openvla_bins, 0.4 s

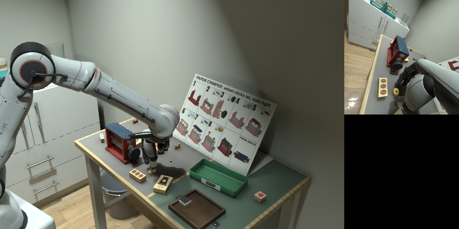R -78 187 1310, 0 88 47, -24 -46 86, 38, tips 22 36 176, 34 96 178, 9 96 178, -14 57 94, -30 56 84. Base. Camera 831, 0 -88 -47

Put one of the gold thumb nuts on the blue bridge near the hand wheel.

128 136 132 129 128 129 72 128 128 128 128 128 128 128 128 128 128 128 128 128 128 128 128 128 128
